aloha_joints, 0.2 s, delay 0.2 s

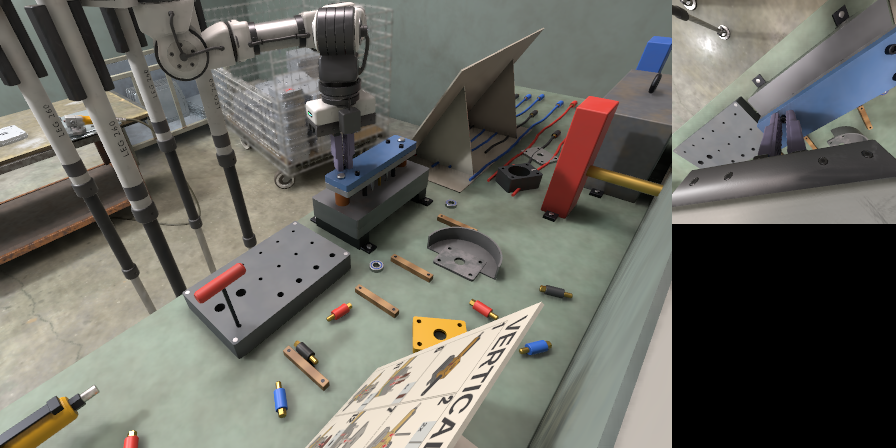R joints -52 91 80 119 84 99 150, 661 -51 995, 0 0 -100, 60 80 0, 9. Torso joints 669. Base. Camera 966 -596 1343, -41 67 -62, 87 48 -5
[-0.907, 1.586, 1.391, 2.069, 1.474, 1.722, 2.620, 0.08, 0.669, 0.000, 0.000, 0.000]

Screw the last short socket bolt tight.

[-0.913, 1.605, 1.400, 2.070, 1.461, 1.704, 2.424, 0.22, 0.669, 0.000, 0.000, 0.000]
